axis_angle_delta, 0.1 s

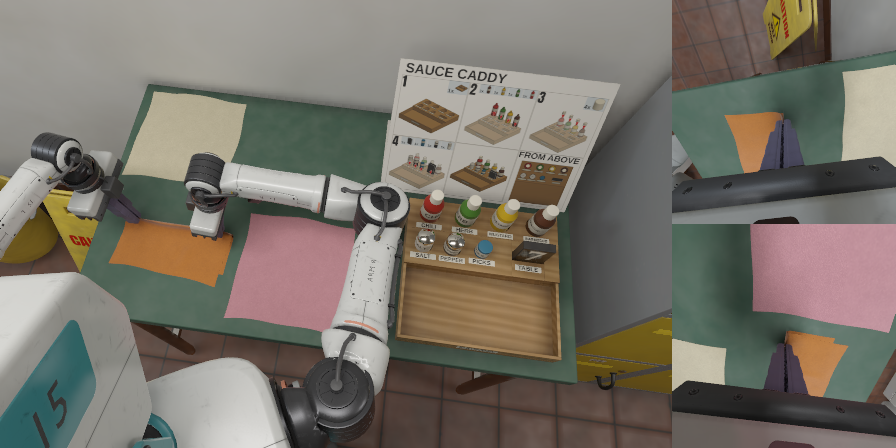R 483 -134 848, 7 11 -99, -86 51 0, 2. L 581 29 849, -6 -12 -99, 86 -51 1, 2. Base. Camera 13 -212 1838, 36 -15 -92, -36 -93 1

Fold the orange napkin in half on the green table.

right position: 0.0 -0.1 0.0; gripper: 2.0
left position: 0.0 -0.1 0.0; gripper: 2.0
base: 0.0 0.0 0.0
